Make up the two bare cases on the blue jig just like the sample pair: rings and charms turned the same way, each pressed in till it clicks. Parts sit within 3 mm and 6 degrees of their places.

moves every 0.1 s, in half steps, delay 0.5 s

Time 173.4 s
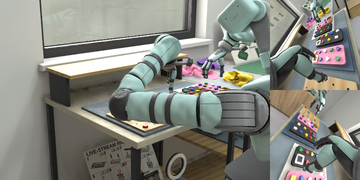C516 R585591622498600499405498468062t512502604i518576606m503576606e676551608 L529591565501600502488502401042t513498605i513423606m505464562e490580482

L485498490
hold
hold
hold
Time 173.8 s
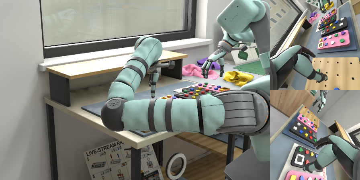C516 R585591622498600499405498468062t512502604i518576606m503576606e676551608 L513591556501600502492502400042t513498605i513423606m505464562e488582471

hold
hold
hold
hold
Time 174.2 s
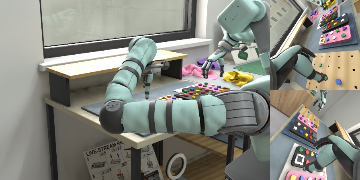C516 R585591622498600499405498468062t512502604i518576606m503576606e676551608 L511591555500600501492501400042t513498605i513423606m505464562e488582470

hold
hold
hold
hold
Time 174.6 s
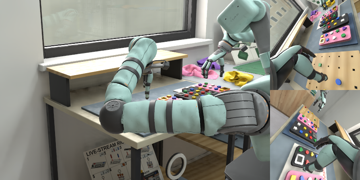C516 R585591622498600499405498468062t512502604i518576606m503576606e676551608 L511591555500600501492501400042t513498605i513423606m505464562e488582470

hold
hold
hold
hold
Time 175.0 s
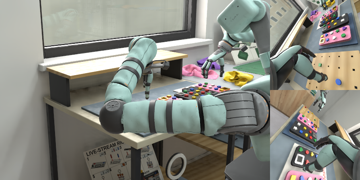C516 R585591622498600499405498468062t512502604i518576606m503576606e676551608 L511591555500600501492501400042t513498605i513423606m505464562e488582470

done
